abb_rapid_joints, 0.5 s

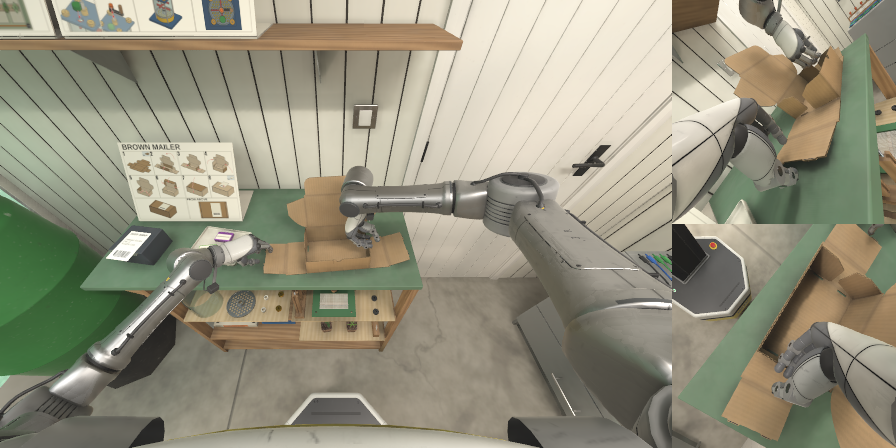R joints 70 32 -83 92 75 -82 -17, 605 -121 85, -1 -69 -72, -3 72 -69, 14, tips 16 35 134, 25 66 135, 7 66 135, -11 66 131. L joints 4 42 -20 110 68 -38 -39, 577 250 37, 36 -26 -90, -52 74 -42, 25, tips 14 -22 134, 17 -79 135, 7 -47 80, -11 -44 71. Torso joints 858. Base. Head 0 48. Camera 133 2 695, 67 0 -74, 0 -100 0
T_ROB_R: MoveAbsJ [69.9,32.3,-83.2,91.6,74.7,-81.9,-16.5], vmax, fine, tool0;
T_ROB_R: g_MoveTo 14.0;
T_ROB_R: Set_thumb [16.0,35.4,134.3];
T_ROB_R: Set_index [24.8,65.6,135.5];
T_ROB_R: Set_middle [6.5,65.7,135.0];
T_ROB_R: Set_ring [-11.4,66.3,131.3];
T_ROB_L: MoveAbsJ [4.3,41.6,-19.6,109.9,67.7,-38.2,-39.2], vmax, fine, tool0;
T_ROB_L: g_MoveTo 24.9;
T_ROB_L: Set_thumb [13.8,-21.9,134.4];
T_ROB_L: Set_index [16.7,-78.9,135.3];
T_ROB_L: Set_middle [6.8,-47.0,80.4];
T_ROB_L: Set_ring [-11.2,-43.6,71.3];
Set_torso [858.4];
Set_base [0.0,0.0,0.0];
Set_head [0.0,47.9];

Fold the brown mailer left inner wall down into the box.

T_ROB_R: MoveAbsJ [69.6,32.0,-83.6,91.1,74.8,-82.0,-16.8], vmax, fine, tool0;
T_ROB_R: g_MoveTo 19.8;
T_ROB_R: Set_thumb [16.0,35.2,134.7];
T_ROB_R: Set_index [27.8,77.6,137.4];
T_ROB_R: Set_ring [-11.4,73.2,133.3];
T_ROB_L: MoveAbsJ [5.5,39.7,-21.2,110.0,65.1,-38.8,-37.6], vmax, fine, tool0;
T_ROB_L: g_MoveTo 24.6;
T_ROB_L: Set_thumb [13.6,-21.2,133.9];
T_ROB_L: Set_index [16.5,-78.7,135.4];
T_ROB_L: Set_middle [7.3,-47.2,80.1];
T_ROB_L: Set_ring [-11.3,-43.6,71.4];
